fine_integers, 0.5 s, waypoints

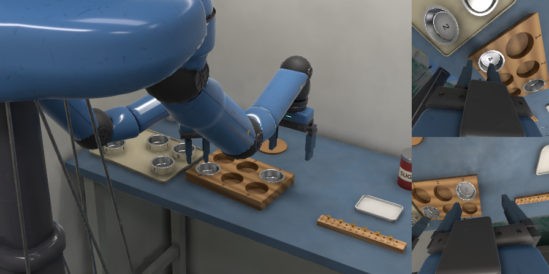R 658 -179 131, 0 0 -100, 0 -100 0, 94. L 578 61 71, 0 0 -100, 64 -77 0, 36. Camera -783 -821 1027, 74 47 -48, 53 -85 0
65832,-17914,13088,31396,18,-49,9400,57774,6081,7067,29497,10754,40,3581

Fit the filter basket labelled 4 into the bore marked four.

65774,-17887,13064,31415,9,-38,9400,57778,7742,12833,29498,10756,39,9361
